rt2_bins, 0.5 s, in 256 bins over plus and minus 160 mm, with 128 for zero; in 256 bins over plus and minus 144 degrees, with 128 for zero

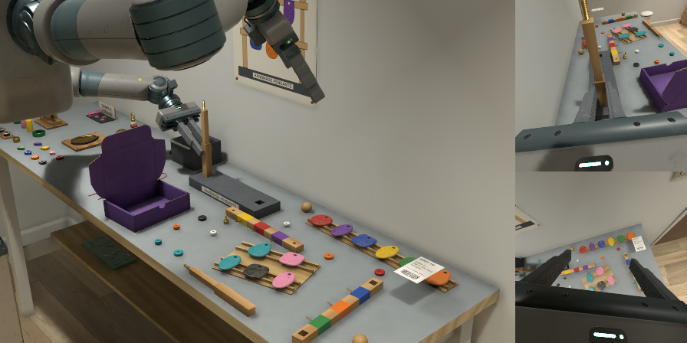R 477 -409 468, 57 7 -82, -23 -94 -24, 128. L 570 181 107, 10 -86 -50, -99 -12 0, 19. Base. Camera -296 -1435 826, 50 77 -40, 83 -55 -2

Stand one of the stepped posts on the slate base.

0 128 128 128 128 128 128 0 128 128 122 128 128 128 232 128 128 128
